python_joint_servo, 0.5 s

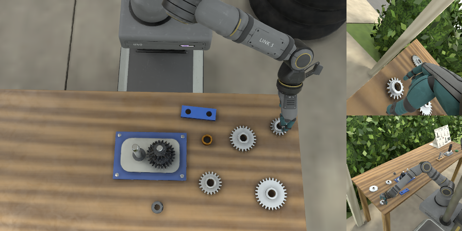R joints -21 50 50 91 -85 62 104, 412 393 45, 0 1 -100, 100 2 0, 42, tips 13 2 105, 13 77 106, 5 36 62. Torso joints 534. Base. Camera 708 86 1035, -28 -1 -96, -3 100 0
arm.servo_j([-0.358, 0.866, 0.876, 1.591, -1.483, 1.074, 1.810])
arm.gripper.move(0.042)
arm.move_thumb(0.013, 0.002, 0.105)
arm.move_index(0.013, 0.077, 0.106)
arm.move_middle(0.005, 0.036, 0.062)
torso.move(0.534)
base.move(0.000, 0.000, 0.000)

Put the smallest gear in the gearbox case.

arm.servo_j([-0.292, 0.905, 0.882, 1.611, -1.580, 0.951, 1.702])
